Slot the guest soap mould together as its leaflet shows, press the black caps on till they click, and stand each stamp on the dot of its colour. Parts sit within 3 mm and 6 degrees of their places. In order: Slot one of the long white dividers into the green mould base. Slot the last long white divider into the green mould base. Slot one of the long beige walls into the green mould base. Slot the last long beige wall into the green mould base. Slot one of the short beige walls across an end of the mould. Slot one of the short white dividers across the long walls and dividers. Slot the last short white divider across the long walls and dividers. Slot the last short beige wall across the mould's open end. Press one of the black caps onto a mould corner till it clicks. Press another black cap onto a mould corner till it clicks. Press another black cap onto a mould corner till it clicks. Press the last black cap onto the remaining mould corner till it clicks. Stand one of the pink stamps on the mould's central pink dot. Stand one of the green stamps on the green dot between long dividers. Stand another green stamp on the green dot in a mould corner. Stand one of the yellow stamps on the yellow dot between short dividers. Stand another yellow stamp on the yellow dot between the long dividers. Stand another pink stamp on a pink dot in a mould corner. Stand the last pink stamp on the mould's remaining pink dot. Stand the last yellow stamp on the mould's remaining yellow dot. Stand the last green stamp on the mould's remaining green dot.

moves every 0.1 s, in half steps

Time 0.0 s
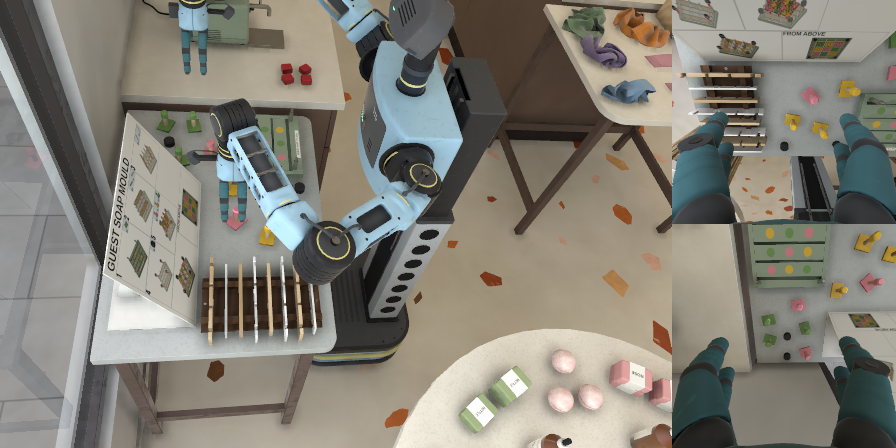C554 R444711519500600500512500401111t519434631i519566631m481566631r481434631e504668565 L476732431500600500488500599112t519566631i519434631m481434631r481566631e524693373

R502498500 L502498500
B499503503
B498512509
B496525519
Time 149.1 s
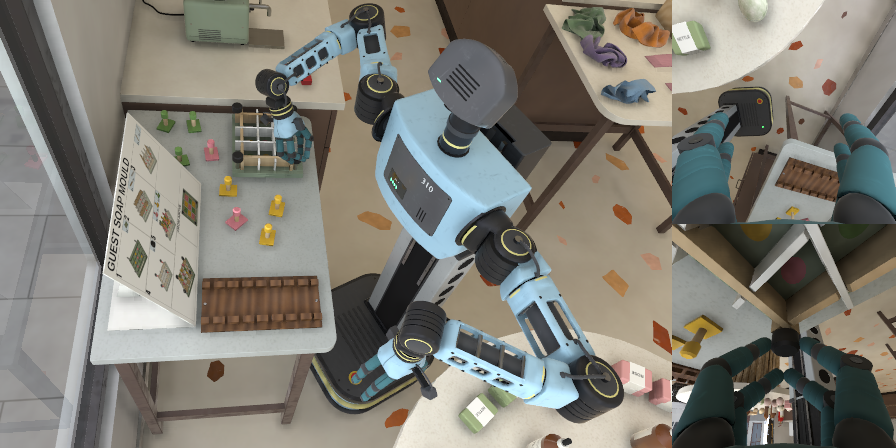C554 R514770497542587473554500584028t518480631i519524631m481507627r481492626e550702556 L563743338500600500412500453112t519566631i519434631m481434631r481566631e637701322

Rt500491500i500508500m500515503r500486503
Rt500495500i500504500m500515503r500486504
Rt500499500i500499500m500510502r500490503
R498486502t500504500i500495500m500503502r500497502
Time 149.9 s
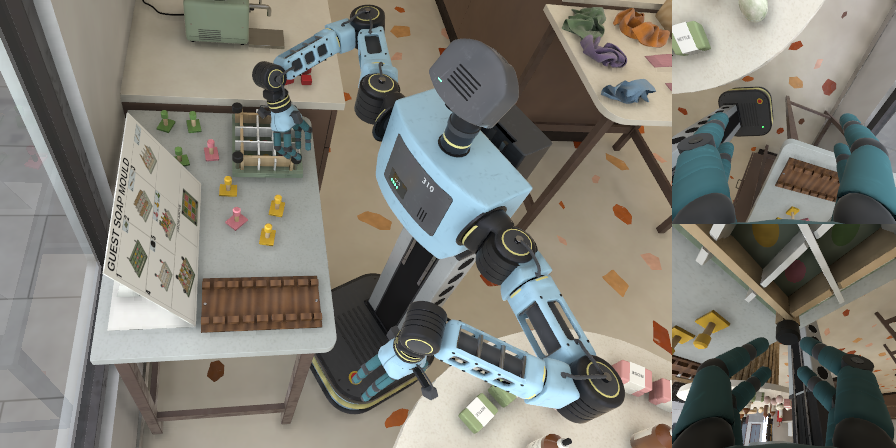C554 R510764497541587474553500585030t518477631i519524631m481522631r481478631e548703556 L564743338500600500412500453112t519566631i519434631m481434631r481566631e637701322

R361480519511482520500t500500501i500499500m500501500r500499500
R348490521514476527500t500498501m500504501
R344496522515474531500r500491502
R344498522515474533500
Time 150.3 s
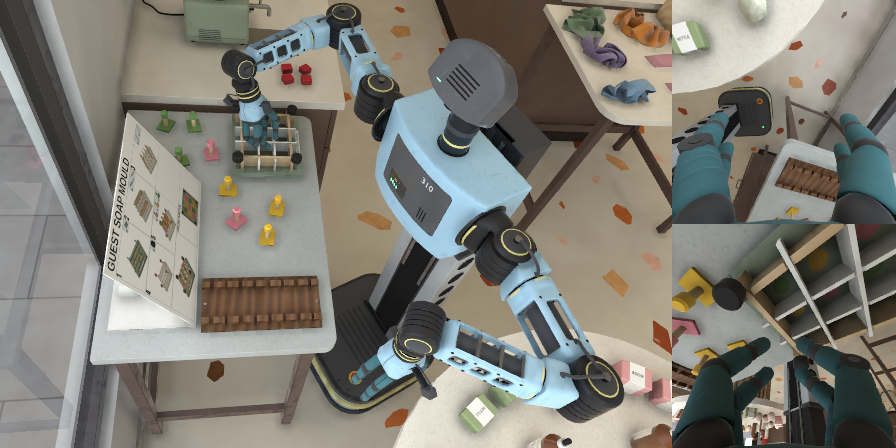C554 R486761501533593484543500590027t518478631i519521631m481521631r481479631e531703553 L563743338500600500412500453112t519566631i519434631m481434631r481566631e637701322

R344500522512474535500
R354506522511476532500
R369514520509478528500
R400526516507484521500
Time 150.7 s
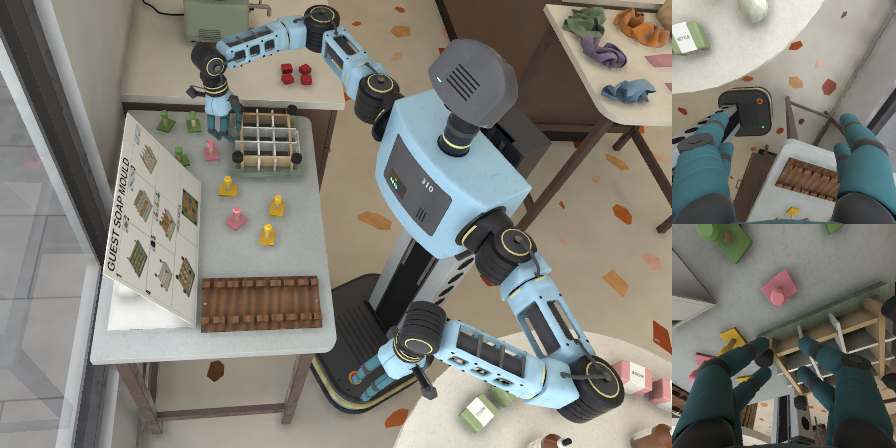C554 R462762505519598494530500595028t518477631i519522631m481522631r481478631e518703546 L563743338500600500412500453112t519566631i519434631m481434631r481566631e637701322

R437534512
R468532507
R489522504
hold
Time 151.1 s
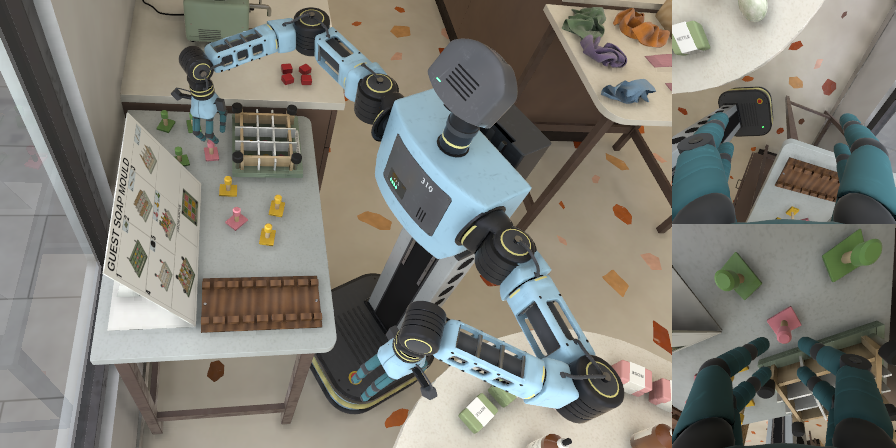C554 R453767507515599496526500596028t518477631i519522631m481522631r481478631e513703543 L563743338500600500412500453112t519566631i519434631m481434631r481566631e637701322

R500502500502500502500
R502500500
hold
R504500501
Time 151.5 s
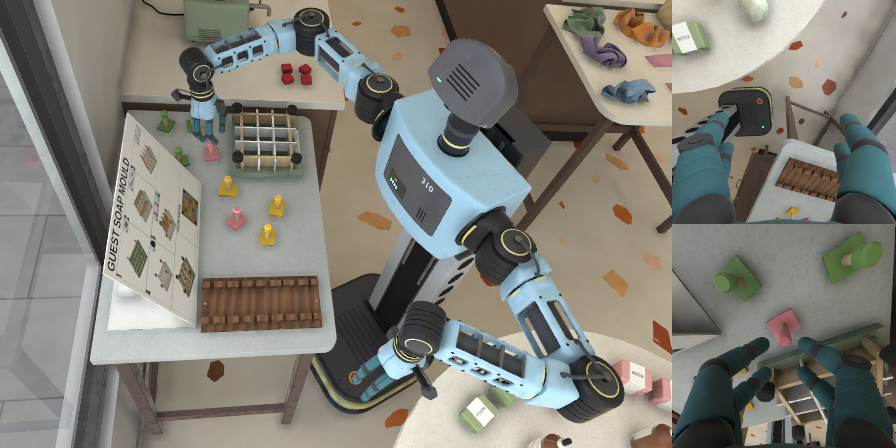C554 R453768507514599496526500597028t518477631i519522631m481522631r481478631e513703543 L563743338500600500412500453112t519566631i519434631m481434631r481566631e637701322

R508510499
R512522498
R517532497
R517536497
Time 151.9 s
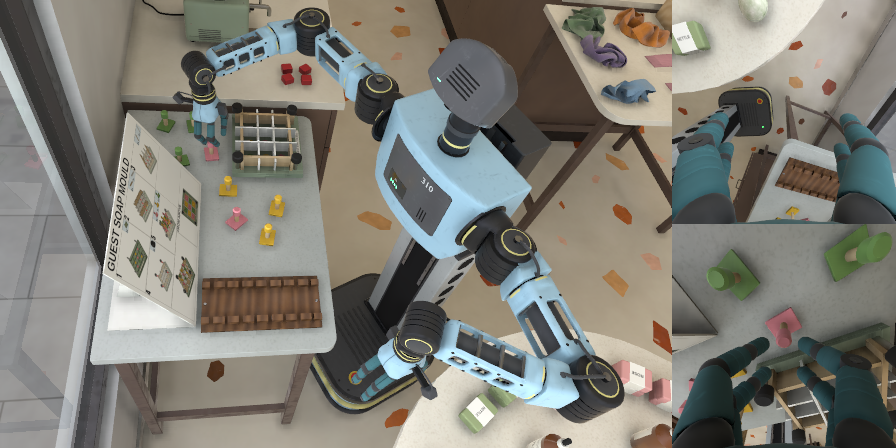C554 R454771506514599497526500597028t518477631i519522631m481522631r481478631e513703544 L563743338500600500412500453112t519566631i519434631m481434631r481566631e637701322

R514532498
R509526497t500506500i500495500m500495500r500504500
R506516499
R504510499r500504500
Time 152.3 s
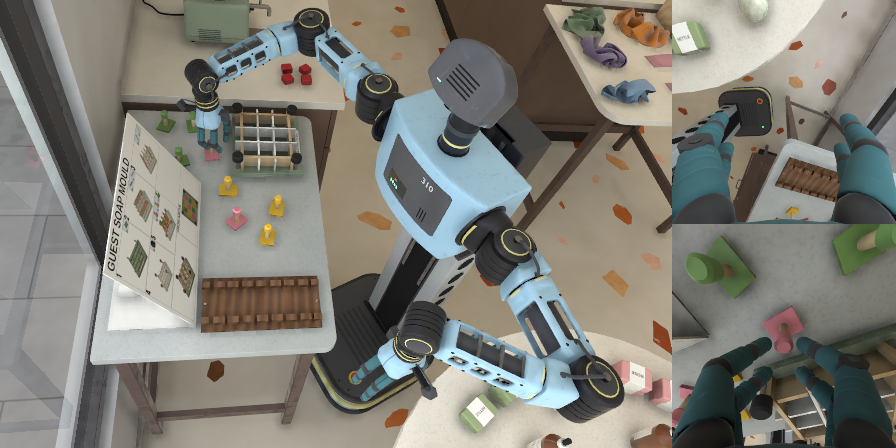C554 R456776506514599497526500596022t518481631i519519631m481520631r481480631e514704544 L563743338500600500412500453112t519566631i519434631m481434631r481566631e637701322

Rt500506500i500495500m500495500r500504500
Rt500506500i500495500m500495500r500504500
Rt500501499i500501500r500504500
Rt500499499i500501500m500495500r500504500
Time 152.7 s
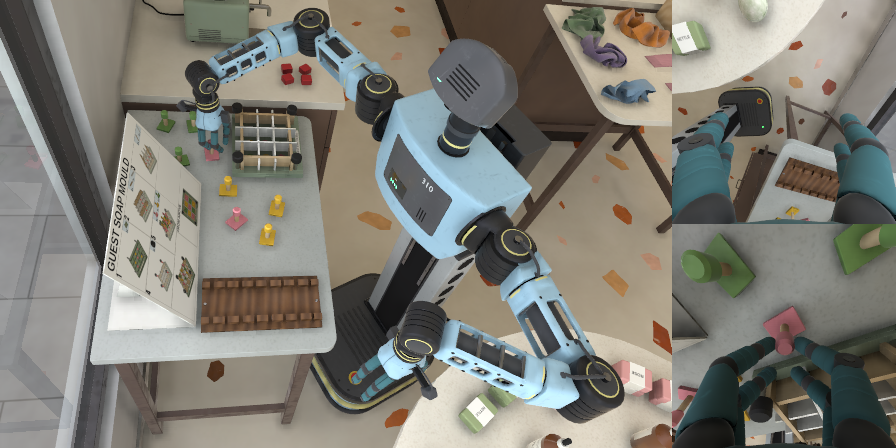C554 R456776506514599497526500597016t518485632i519518632m481514631r481484631e514704544 L563743338500600500412500453112t519566631i519434631m481434631r481566631e637701322

Rm500495500r500504500
Rm500495500r500504500
Rm500495500r500504500
Rm500495500r500504500
